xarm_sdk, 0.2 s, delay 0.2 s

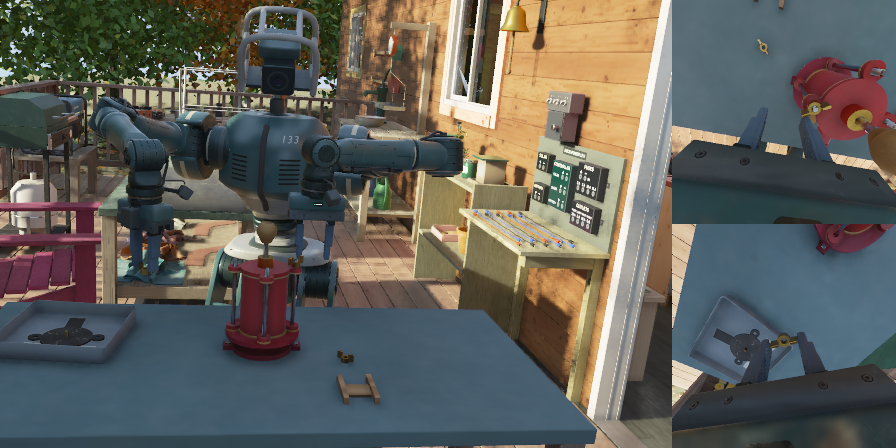R 577 -111 180, 0 0 -100, 45 89 0, 37. L 452 195 202, 0 0 -100, 30 -95 0, 45. Base. Camera 1737 419 587, -96 -14 -24, -16 98 7
right.set_servo_cartesian([576.6, -111.4, 180.1, 179.8, -0.1, 153.2])
right.set_gripper_position(284)
left.set_servo_cartesian([452.4, 194.5, 201.8, 179.7, -0.2, 17.3])
left.set_gripper_position(348)
base.move(0.0, 0.0, 0.0)

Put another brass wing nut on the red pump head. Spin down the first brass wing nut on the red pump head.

right.set_servo_cartesian([580.3, -141.5, 240.6, 180.0, -0.1, 153.2])
right.set_gripper_position(207)
left.set_servo_cartesian([494.5, 206.5, 201.2, 179.9, 0.0, 17.3])
left.set_gripper_position(345)
base.move(-0.1, 0.1, 0.0)
